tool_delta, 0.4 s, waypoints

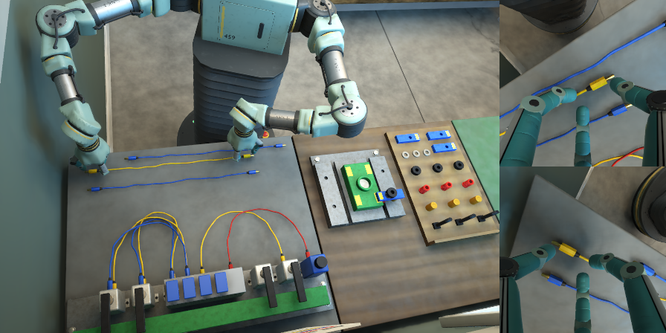R -334 1094 492, -4 100 0, 98 4 18, 39, tips 0 -47 147, 15 9 147, -15 9 147. L 114 1094 572, 4 100 1, 98 -4 17, 38, tips 0 47 147, 15 -9 147, -14 -8 147. Base. Camera 1134, 12 90 43, 99 -13 0

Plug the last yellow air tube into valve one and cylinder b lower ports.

R499501516500500500501t500500500i500500500m500501500 L499499521500500501501t500499500i500500500m500500500 B500500500
